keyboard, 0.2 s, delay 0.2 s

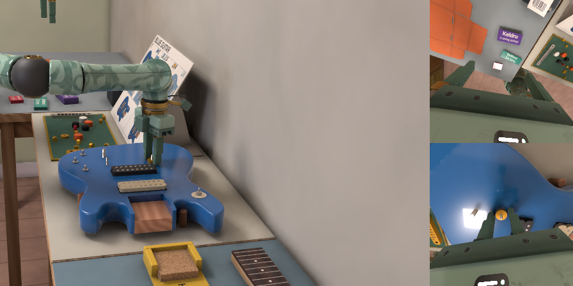R -121 558 1413, -1 100 0, 64 0 -77, 30. L -565 335 2123, 0 100 0, 47 0 -88, 110. Base. Camera 627, 2 34 94, 100 -7 0

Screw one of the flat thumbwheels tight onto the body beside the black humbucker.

R> q26
